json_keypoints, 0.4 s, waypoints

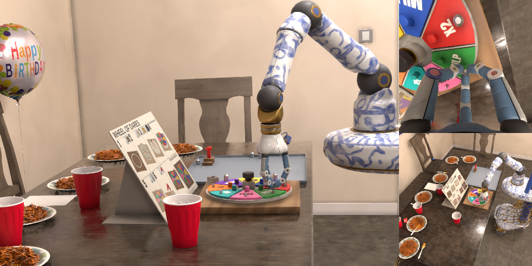R 391 343 834, 0 0 -100, -50 86 0, 9, tips 0 -13 145, 11 6 145, -10 6 145. Base. Camera 304 2194 1292, 16 -97 -16, -99 -15 -5
{"arm": {"points": [390.5, 342.2, 953.7, 397.8, 330.2, 833.6, 383.5, 354.9, 833.7], "thumb": [0.0, -12.9, 145.4], "index": [10.5, 6.1, 145.5], "middle": [-10.2, 5.7, 145.4]}, "base": [0.0, 0.0, 0.000]}

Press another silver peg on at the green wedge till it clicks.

{"arm": {"points": [390.4, 342.2, 947.7, 397.6, 330.6, 827.6, 383.7, 354.4, 827.7], "thumb": [0.0, 5.3, 135.3], "index": [-12.6, -7.1, 128.8], "middle": [12.4, -8.3, 128.9]}, "base": [0.2, 0.0, 0.000]}
